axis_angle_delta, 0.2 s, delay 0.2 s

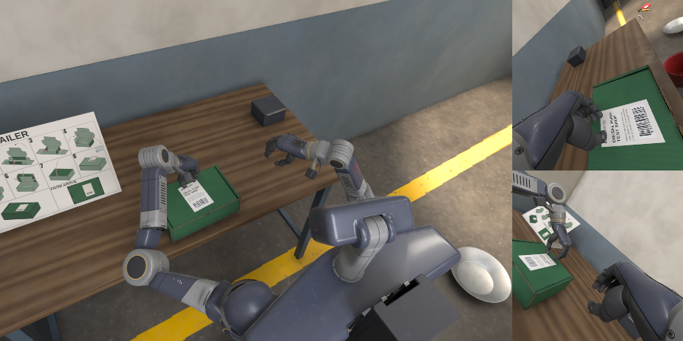R 494 -126 224, 41 22 -88, 78 42 47, 24, tips 15 27 124, 21 66 125, 4 66 125, -12 67 122, -28 69 109. L 612 129 110, 0 0 -100, -42 91 0, 25, tips 13 -28 124, 21 -67 126, 4 -67 126, -13 -67 121, -28 -69 109. Base. Camera -127 405 1085, 53 -40 -75, -51 -86 9

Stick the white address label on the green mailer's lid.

right position: -0.2 0.0 0.1; rotation: 0.28 -0.96 -0.06 0.1; thumb: 0.0 -0.1 0.0; index: 0.0 -0.1 0.0; middle: 0.0 0.0 0.0; ring: 0.0 0.0 0.0; little: 0.0 -0.1 0.0
left position: -2.5 5.7 6.7; rotation: -0.39 -0.27 0.88 5.9; gripper: 2.4; thumb: 0.2 0.0 0.0; index: 0.0 0.0 0.0; middle: 0.0 0.1 0.0; ring: 0.0 0.0 0.0; little: 0.0 0.0 0.0
base: 0.0 0.0 0.0
